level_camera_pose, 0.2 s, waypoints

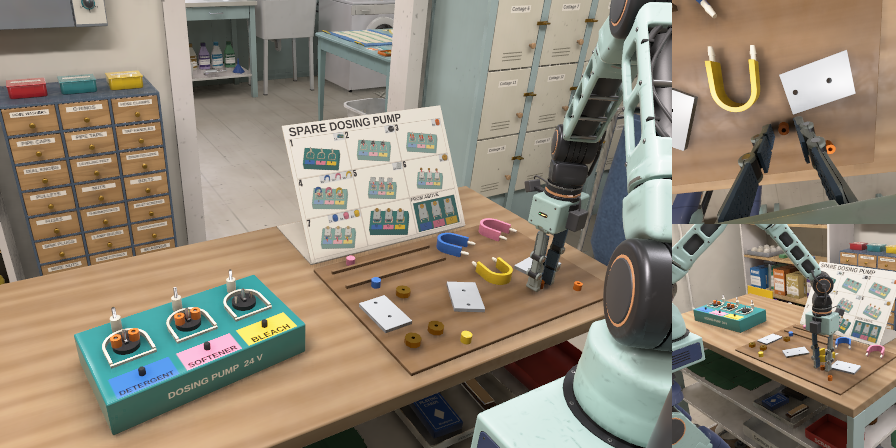R 432 602 942, 0 100 0, 81 0 59, 34. Base. Camera 635, 1 46 89, 100 -3 0
R608650485500600500581500559034 B500500500

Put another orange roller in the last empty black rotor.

R608650485500600500581500559000
